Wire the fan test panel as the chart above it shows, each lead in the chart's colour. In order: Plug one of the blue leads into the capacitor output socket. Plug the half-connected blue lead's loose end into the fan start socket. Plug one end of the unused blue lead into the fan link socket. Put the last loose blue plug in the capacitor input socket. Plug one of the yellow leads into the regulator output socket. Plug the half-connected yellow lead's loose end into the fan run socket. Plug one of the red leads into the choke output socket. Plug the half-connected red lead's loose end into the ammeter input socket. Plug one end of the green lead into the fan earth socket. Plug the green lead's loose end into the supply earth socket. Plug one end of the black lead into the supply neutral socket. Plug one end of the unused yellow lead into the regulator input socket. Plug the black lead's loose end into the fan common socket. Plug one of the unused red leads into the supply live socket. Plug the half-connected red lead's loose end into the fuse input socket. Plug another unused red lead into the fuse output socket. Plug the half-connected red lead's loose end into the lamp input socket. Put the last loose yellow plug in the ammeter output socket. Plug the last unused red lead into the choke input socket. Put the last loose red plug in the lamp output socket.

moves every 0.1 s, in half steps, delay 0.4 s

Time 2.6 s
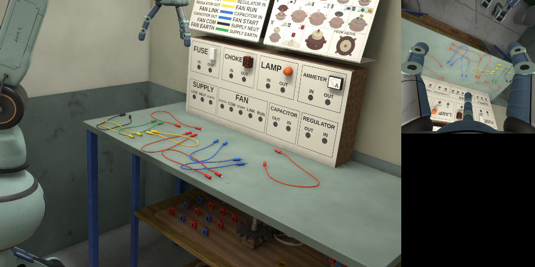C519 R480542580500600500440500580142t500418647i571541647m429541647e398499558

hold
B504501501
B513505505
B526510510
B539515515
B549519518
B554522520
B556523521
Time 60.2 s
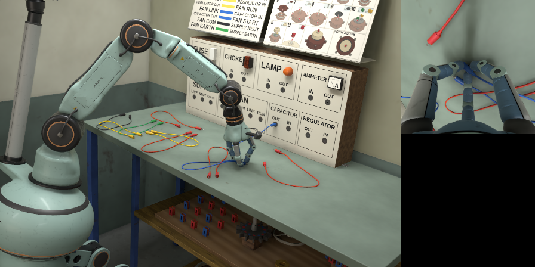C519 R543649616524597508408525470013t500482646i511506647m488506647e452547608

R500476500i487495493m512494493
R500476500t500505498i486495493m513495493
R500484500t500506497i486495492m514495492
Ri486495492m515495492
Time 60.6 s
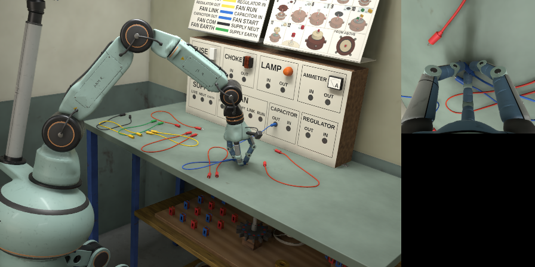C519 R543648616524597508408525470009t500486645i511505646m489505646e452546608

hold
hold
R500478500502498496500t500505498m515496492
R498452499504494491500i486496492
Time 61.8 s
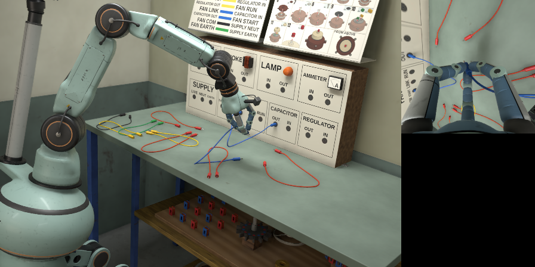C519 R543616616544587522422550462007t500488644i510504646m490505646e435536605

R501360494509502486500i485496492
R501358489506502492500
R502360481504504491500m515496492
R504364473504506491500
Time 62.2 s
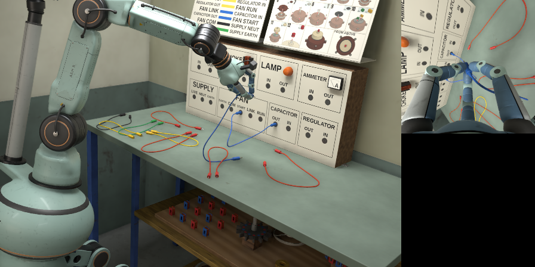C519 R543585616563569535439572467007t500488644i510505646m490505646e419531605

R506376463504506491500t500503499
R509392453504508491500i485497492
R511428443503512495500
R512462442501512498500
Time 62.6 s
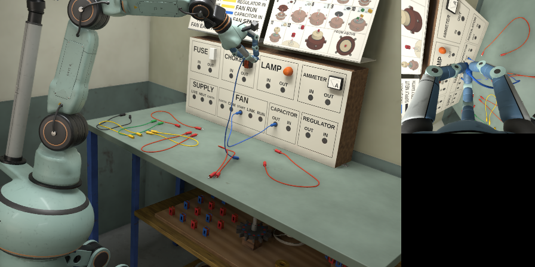C519 R544554612569563536444578471007t500488644i510505646m490505646e416530605

R512484446501512498500
R510496456501510498500m515497492
R507502470500506500500
R505504485
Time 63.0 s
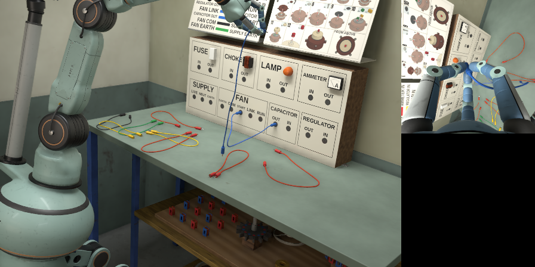C519 R546534602574559533446581477007t500488644i510505646m490505646e421531602

R504516502
R500530518500498500500t500502499
R499556530504496502500
R498582541505496503500
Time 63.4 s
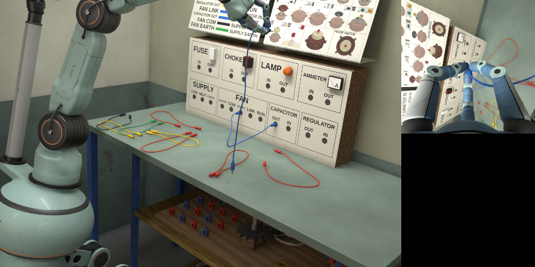C519 R548533593576559529445581480007t500488644i510505646m490506646e424532600

R499598550508496502500
R494602559512496503500i484497492
R494606570514496502500m516497492
R495606577518494500500
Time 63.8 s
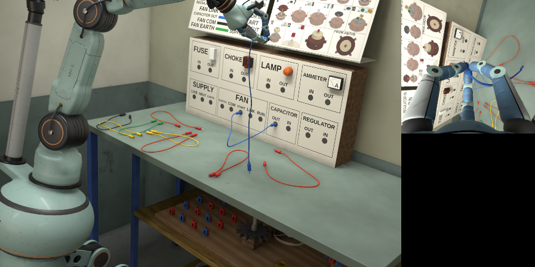C519 R548543598575559531445581481007t500488644i510505646m490506646e422531602

R493606585524492491500i485497492m515497492
R493606590529492485500
R493604590530492488500m516497492
R493604590528490491500i484497492
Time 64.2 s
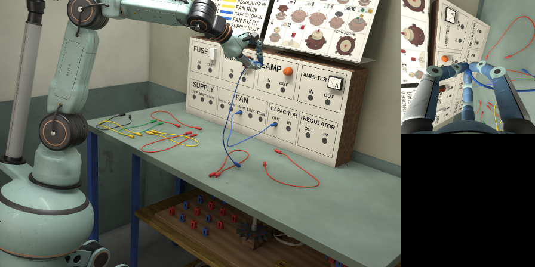C519 R547565612573556539445582486007t500488644i510505646m490506646e416530605

R496606593521488497500
R496606598514486502500
R496602598511486505500
R498602598507484503500t500501499
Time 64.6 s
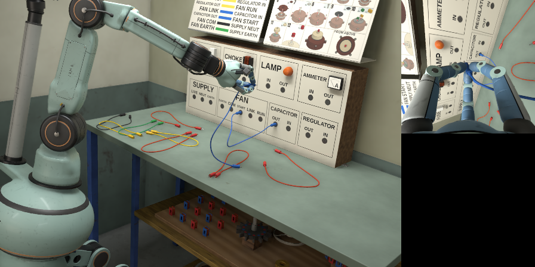C519 R545587632575540553452588501007t500488644i510505646m490506646e416531605

R501600598504484502500i485498492
R503596597502484501500
R506578596502484501500i484497491m516496491
R513556590500486500500
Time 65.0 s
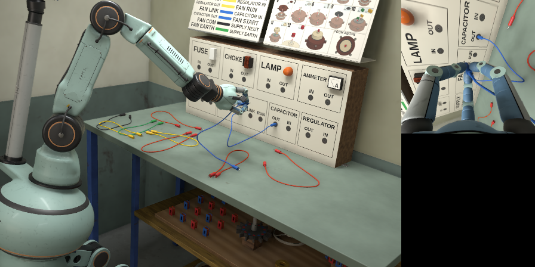C519 R544610653569535564450587505007t500488644i510505646m490506646e429535607

R520532576500490500500
R524514558500494500500i485498493m516497492
R520502533
R513498515501498498500t500506498i488493493m512493493
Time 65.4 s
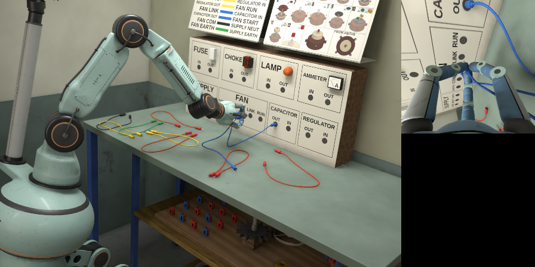C519 R545629674561535571449586501007t500487644i509505645m490506646e445544614

R505498503
hold
Rt500506497
hold
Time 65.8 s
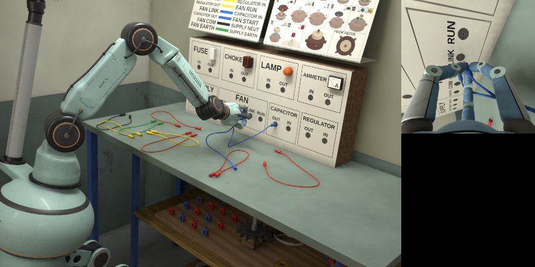C519 R549632685558535574449586498007t500487644i509505646m490506646e452550619

R502500501
R506500507506504496500
R508500511511508492500
R508502511506508492500
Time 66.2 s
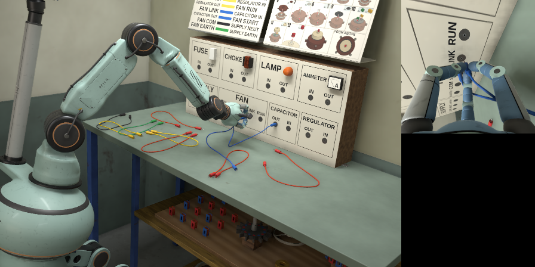C519 R549632685558535574450587498007t500488645i510504646m490505646e452551620

R506502507502504496500
R504500506
R501502507
R503502508
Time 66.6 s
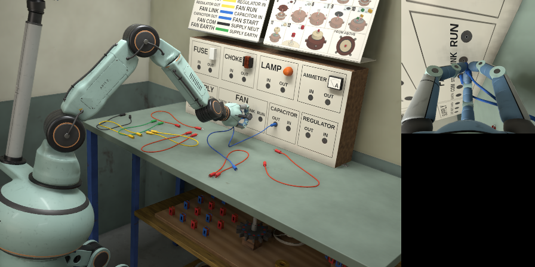C519 R551632686562529573453588504007t500488645i510504646m490505646e453552621

R506500505
R506498505
R506500505
R505500504
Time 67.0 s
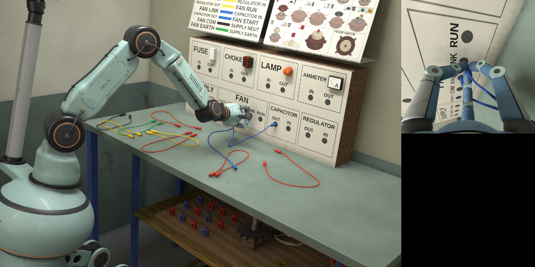C519 R551632688562529573454589505007t500488645i510504646m490505646e454553622

hold
hold
R509500509t500509495i484492490m516491490
R516500514t500516491i475487482m525486482
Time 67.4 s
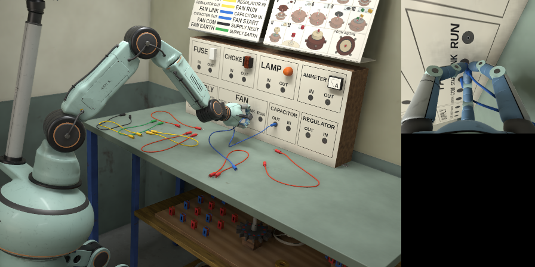C519 R552632689562529573454589505006t500488644i510504646m490505645e454553622

R517500517t500519488i471485477m528484477
R517500517m528484478
R517502517
Rt500517490
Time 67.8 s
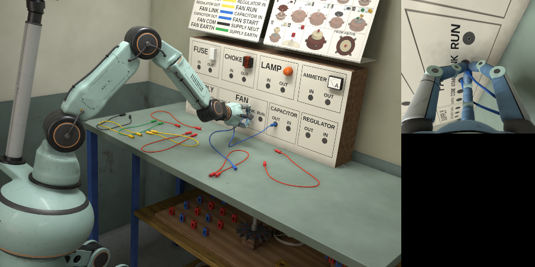C519 R553632689562529573454589505006t500489644i510504645m490505645e455554622

R506502505
R501502498
R499502497
R497502496
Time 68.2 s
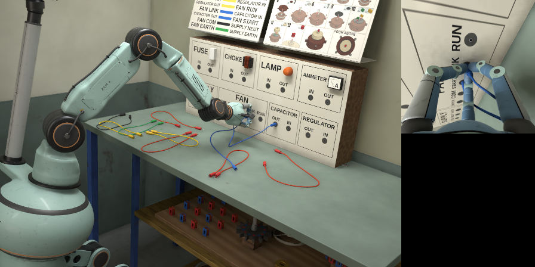C519 R554632691562529573454589505004t500491642i509504645m491506645e456555623

hold
hold
hold
R501502498t500512493i479490485m521488485
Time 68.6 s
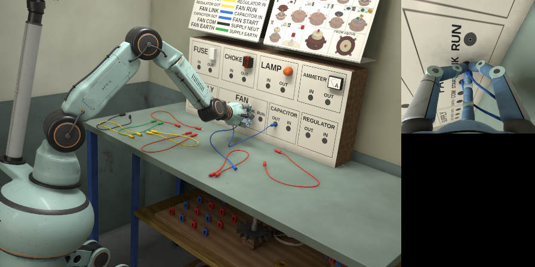C519 R554632690562529573454589505005t500490643i509503645m491506645e455554623

Rt500501500i494499496m506497496
Rt500491503i507506501m493504501
R497502496t500490503i509508501m491505501
R493500490t500490502i510508501m491506501
R483490479495498497500t500496501i505504501m495503501
R474484466487496494500m499501500
R466478449470486479500t500501500i500499500
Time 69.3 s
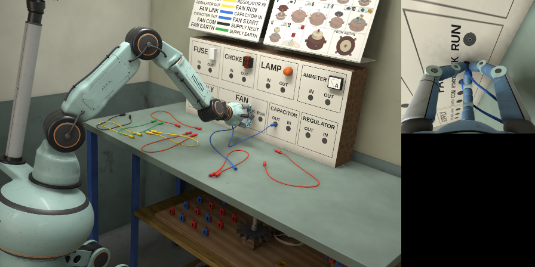C519 R554632690563529573454589505013t500485645i512506645m487507646e455554623

R461478437452476466500m501500500
R460482435444468460500
R464488441443464458500i499500500
R471492444443462456500
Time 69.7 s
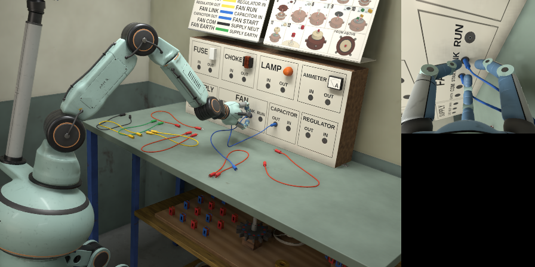C519 R549630684562531572458590497028t500478647i519511646m481511646e452551620

R473494445442460455500
R474494446442458455500
R476496451444456458500t500503500i497498500m503498500
R478496452444454458500t500506497i494496497m507496497
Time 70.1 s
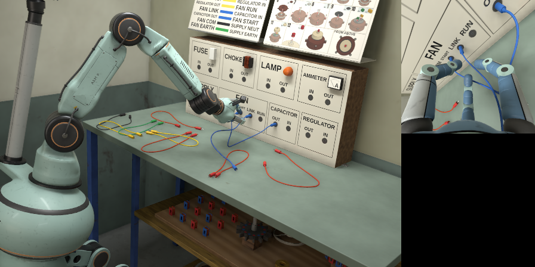C519 R541627671556543571492588453026t500479647i519511646m482511646e443542614

R480496453446454459500t500502500i498499500m502499500
R480496453448450460500t500506498i493496497m507496497
R482498454449448463500t500498501i502501501m498501501
R484498455448448465500t500504499i495497498m506496498
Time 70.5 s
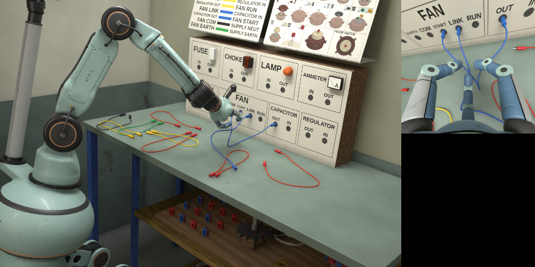C519 R535626659550555567538556426023t500481647i517510646m483510646e437538610

R484500455448446465500t500497501i503502502m497502502
R484500453449442467500t500498501
R486500454450440470500
R488500455453440473500
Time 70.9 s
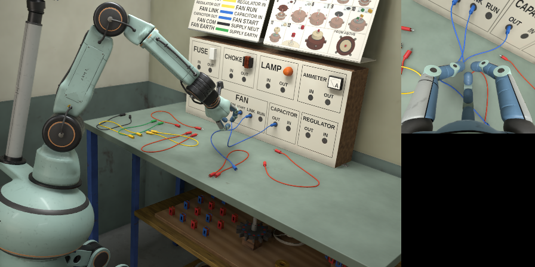C519 R531625649543566561575511435015t500484646i513508645m487508645e432536607

R488502455452438475500
R489502453450436479500m499500500
R492502452451436482500
R494504451452436484500
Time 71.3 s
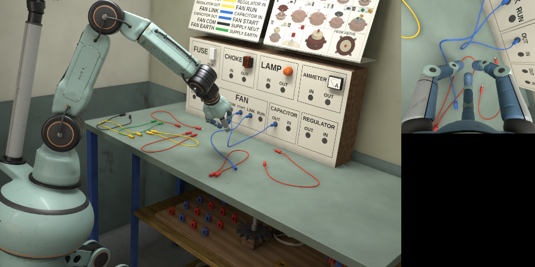C519 R528626638536578551593472477019t500482646i515509646m485509646e429534606

R496506452454434490500
R501506450452432493500
R508510451455432497500
R518514453455430501500
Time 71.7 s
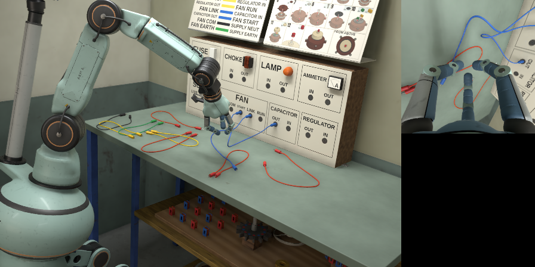C519 R525626628528589537585459534019t500482647i515509646m485509647e428534606

R528520458456430504500
R542526476457430506500
R552532493458430509500
R553538509464434512500
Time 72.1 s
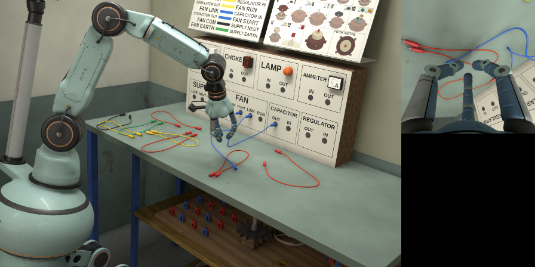C519 R526628616518597517551476582020t500482647i515509646m484509647e432535606

R547542518468442512500
R529540514478462510500
R512534503488480507500
R501520498496492505500
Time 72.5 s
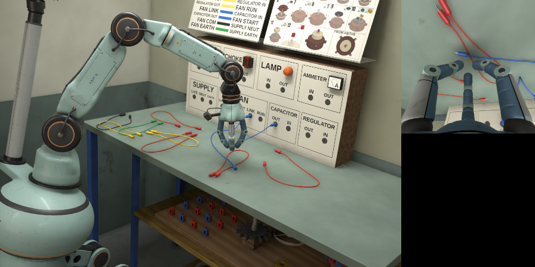C519 R535634611509599493501507600020t500482647i515509646m484509647e445542608

hold
hold
hold
R491510487500502500500
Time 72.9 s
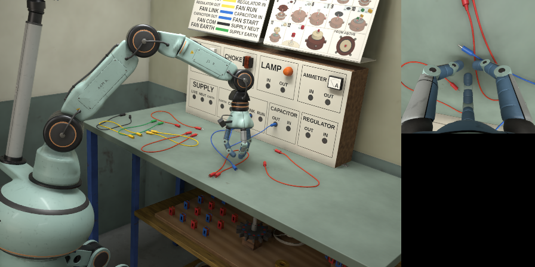C519 R540642613505598481475520595020t500482647i515509646m484509647e456550612

R481520474
R482520476
R489518486
R496516494
R499514497
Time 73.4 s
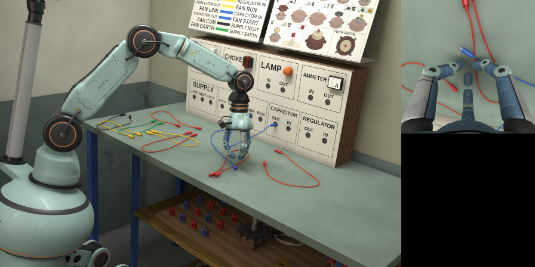C519 R539643612505598481475520595020t500482647i515509646m484509647e456550611

R500510500
R500506500
R500504500
hold
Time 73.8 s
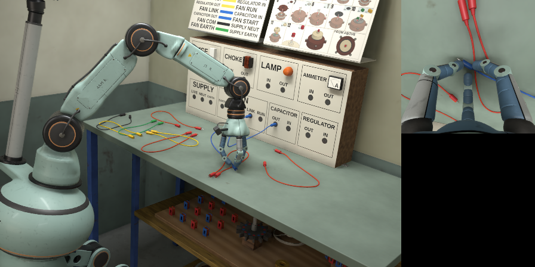C519 R537647608505598481476520595020t500482647i515509646m484509647e455549610

hold
hold
R501502498
R502502496
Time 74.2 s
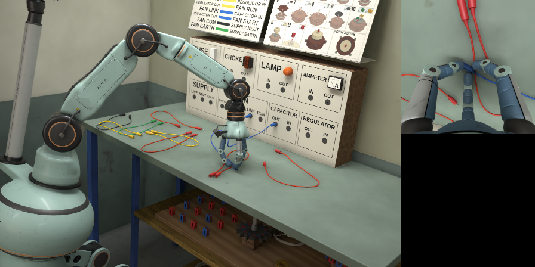C519 R537649608505598481476520595020t500482646i515509646m484509647e455550611

R502504496
R502504496
R502504496t500499501
R501506498
R501506498
